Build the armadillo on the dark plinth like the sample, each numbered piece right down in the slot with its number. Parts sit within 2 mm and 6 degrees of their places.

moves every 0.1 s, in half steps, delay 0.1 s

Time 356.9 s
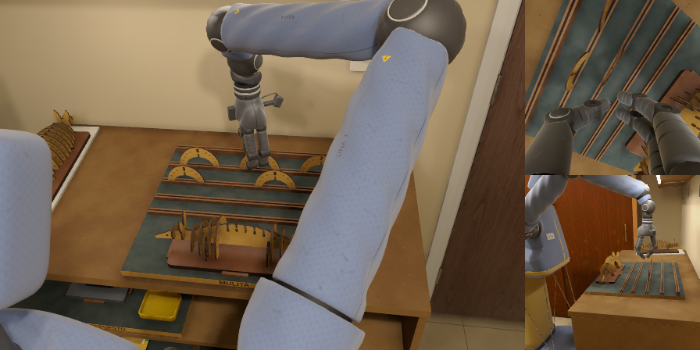C540 R487694493502600492525492403006t500487674i515516676m485516676e551578412

R510520596504558498500t500512495i500490497m500490497e439522544
R505522567504540498500t500496501i500502501m500502501e456524533
R503526537504524498500e480530523
R501528515
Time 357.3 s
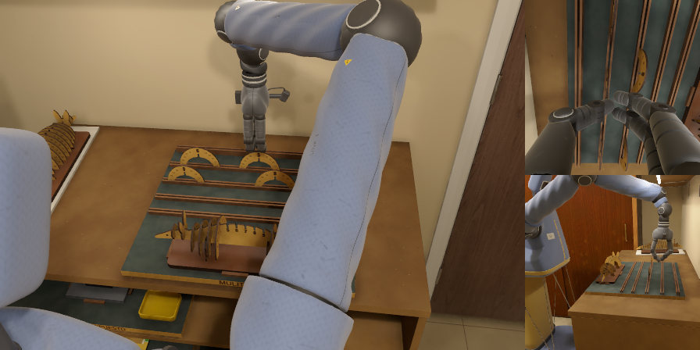C540 R490700511500600492487492401002t500488674i515513677m485513677e539584421

R499526503
R496524497502500499500i500501500m500501500
R496518497
R497510499
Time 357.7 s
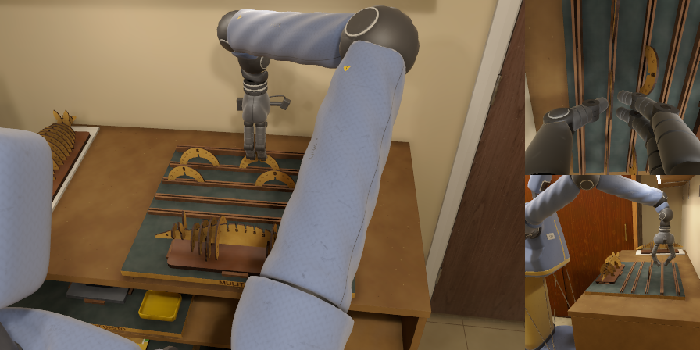C540 R490706512501600493484493401014t500481676i515518678m485517678e539588423

hold
hold
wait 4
Rt500504500i500495500m500495500
hold
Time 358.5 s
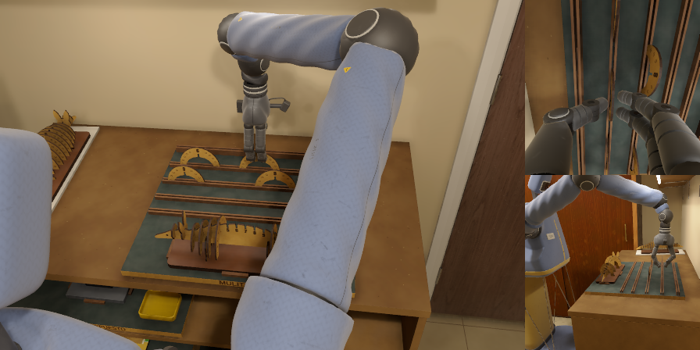C540 R490707513501600494484494401014t500481676i515518678m485517678e540589424

Rt500504500i500495500m500495500
Rt500504500i500495500m500495500
Rt500504500i500495500m500495500
Rt500504500i500495500m500495500
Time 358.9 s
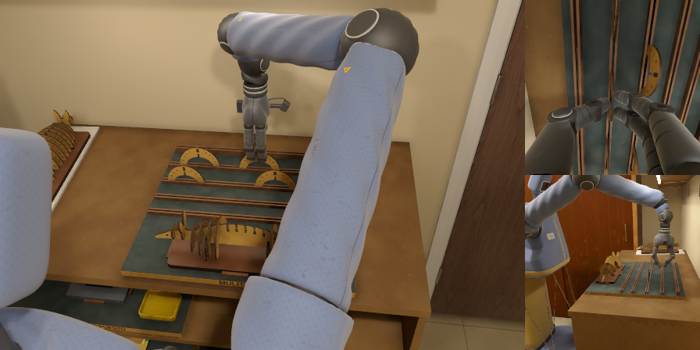C540 R490707513501600494484494401004t500486676i515512678m485512678e540589424

Rt500505498i500496498m500495498
Rt500516492i500488494m500487494
Rt500526485i500480489m500479489
Rt500528484i500479489m500478488
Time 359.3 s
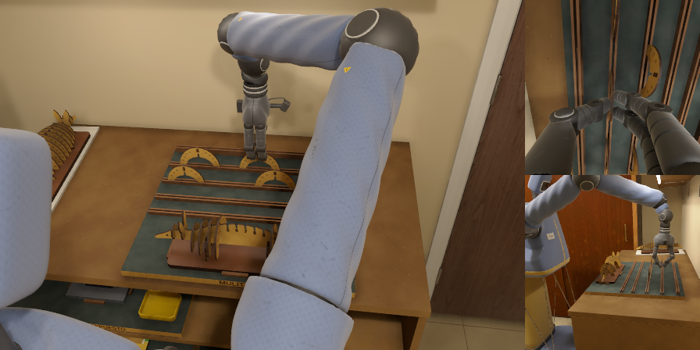C540 R490707513501600493484494401000t500488676i515509678m485509678e540589424

Rt500528484i500478489m500477488
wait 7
R497494499
R497484499
R498470496
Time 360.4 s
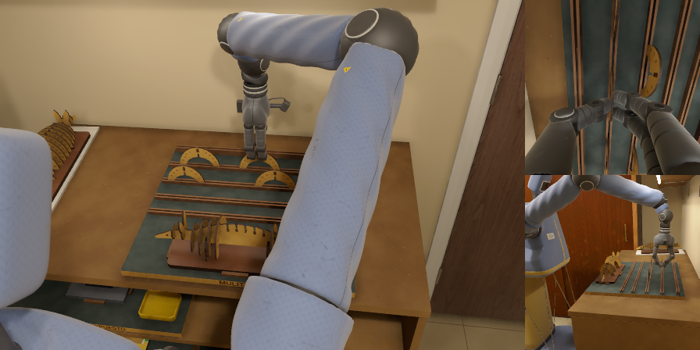C540 R490707513501600493484494401000t500489676i515509677m485509678e539589424

R497456495503500501500
R496448487506500499500
R493444468513500498500
R486440445516496496500
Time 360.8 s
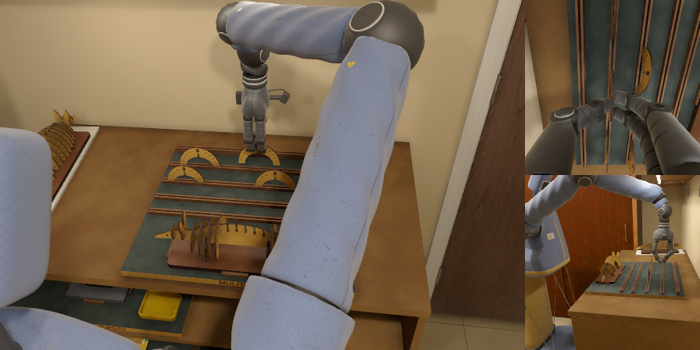C540 R490699512501600496484496401000t500489676i515509677m485509678e541584421

R478436417514482497500e549446442
R473434393509466496500
R470436377503442492500
R467442371497424490500
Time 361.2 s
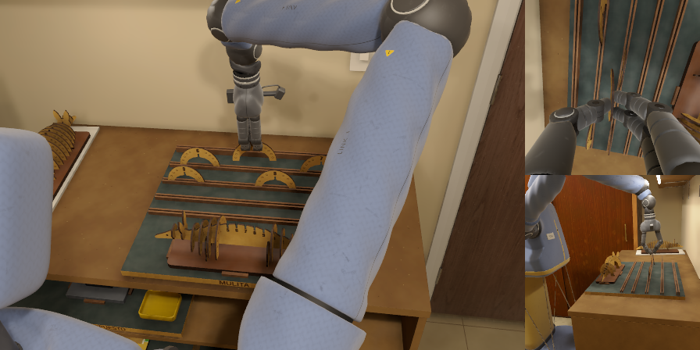C540 R486686495503600507497507400000t500489676i515509677m485509678e552572407

R466452369490414489500e507438443
R469462370487408491500e501442448
R467478371485406492500e503456456
R469498375484408495500e504470467
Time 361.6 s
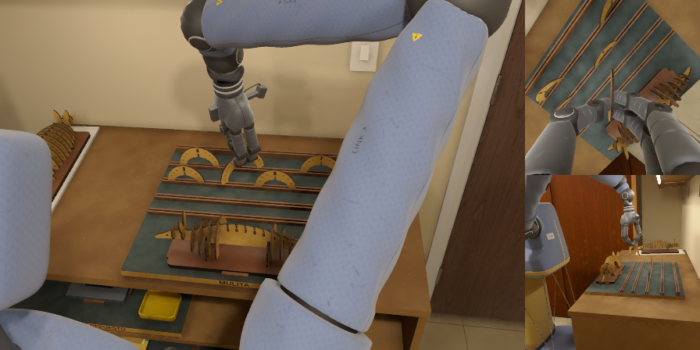C540 R480675468506600506556502417000t500489676i515509677m485509678e555558394

R472522386484412495500
R477538404486422498500
R482550433487442500500
R489554461489464501500
